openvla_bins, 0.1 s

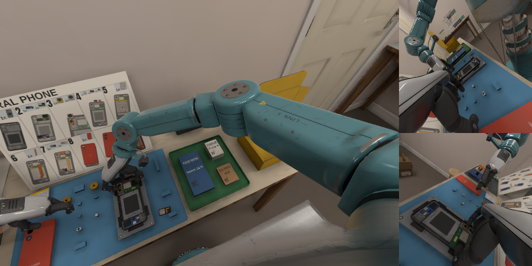R -233 169 568, 19 68 71, -91 40 -14, 33, tips 15 14 112, 15 81 113, 6 43 72. L -393 232 472, 0 62 78, -88 37 -30, 39, tips 15 -10 116, 15 -84 116, 6 -43 74. Base. Head -23 52. Camera 588, 0 -62 -78

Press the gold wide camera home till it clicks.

128 128 128 128 128 128 105 128 127 128 128 128 128 128 128 128 128 128 128 128 128 128 105 128 128 128 128 128 128 128 128 128 128 128 128 128 128
